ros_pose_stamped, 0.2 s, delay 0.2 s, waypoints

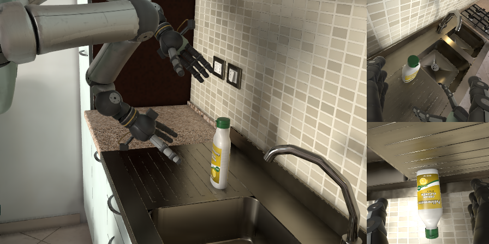R 544 34 124, 78 -11 -62, 15 99 1, 126, tips 0 -76 145, 23 74 147, 0 74 147, -23 74 147. L 613 75 343, 38 -68 -63, -76 -62 21, 126, tips 0 76 145, 23 -74 147, 0 -74 147, -23 -74 147. Camera 172 -1092 617, 32 89 -33, 95 -32 5
right_pose: {position: {x: 0.5436, y: 0.0338, z: 0.1242}, orientation: {x: 0.070, y: 0.897, z: -0.028, w: 0.436}}
right_gripper: {position: 0.1261}
right_thumb: {thumb_x: 0.0000, thumb_y: -0.0756, thumb_z: 0.1451}
right_index: {index_x: 0.0230, index_y: 0.0739, index_z: 0.1470}
right_middle: {middle_x: 0.0000, middle_y: 0.0742, middle_z: 0.1468}
right_ring: {ring_x: -0.0230, ring_y: 0.0743, ring_z: 0.1468}
left_pose: {position: {x: 0.6125, y: 0.0753, z: 0.3433}, orientation: {x: 0.834, y: -0.348, z: 0.337, w: 0.264}}
left_gripper: {position: 0.1261}
left_thumb: {thumb_x: 0.0000, thumb_y: 0.0759, thumb_z: 0.1449}
left_index: {index_x: 0.0230, index_y: -0.0738, index_z: 0.1468}
left_middle: {middle_x: 0.0000, middle_y: -0.0738, middle_z: 0.1468}
left_ring: {ring_x: -0.0230, ring_y: -0.0739, ring_z: 0.1467}

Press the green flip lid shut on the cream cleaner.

finished: true
